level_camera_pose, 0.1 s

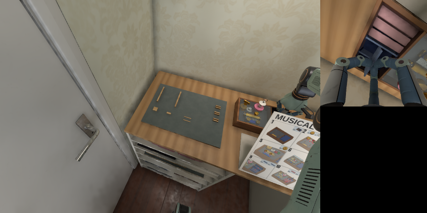R 620 634 393, 15 99 -4, -92 15 36, 2, tips 0 -11 132, 6 5 132, -6 5 132. Base. Camera 699, 0 82 58, 100 0 0
R655659348515599496408515536002t500500500i500500500m500500500 B500500500

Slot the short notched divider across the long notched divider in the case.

R655659349515599496408515536000t500505497i495496495m505496496
